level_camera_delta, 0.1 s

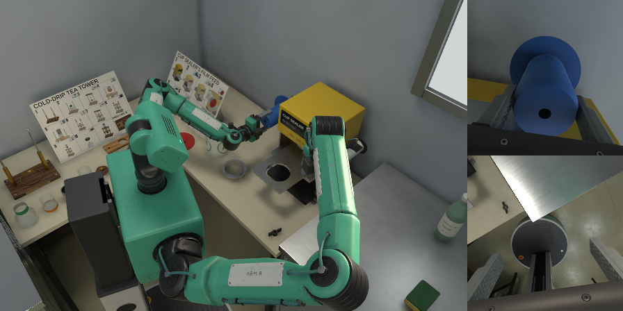R 224 877 741, 0 100 0, 35 0 -94, 110. L 148 1167 1367, 76 1 65, 0 -100 1, 72. Base. Camera 2152, 0 71 70, 100 0 0

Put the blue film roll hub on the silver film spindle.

R502501500500500500500 L539499530500500500490 B500500500
